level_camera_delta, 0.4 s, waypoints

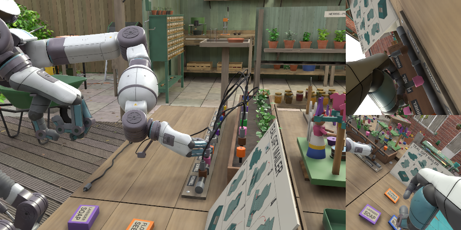R -240 261 700, 1 100 0, 100 -1 -5, 9, tips 24 37 133, 26 79 135, 8 54 93. L 114 412 1036, 89 21 40, -41 1 91, 0, tips 24 -50 133, 28 -65 135, 9 -56 79. Base. Camera 499, 0 28 96, 100 1 0

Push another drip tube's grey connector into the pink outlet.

R503502499500500501501t500499499i500500500m500500499 L502516503501500501500t505474482i506526479m500501501 B500500500
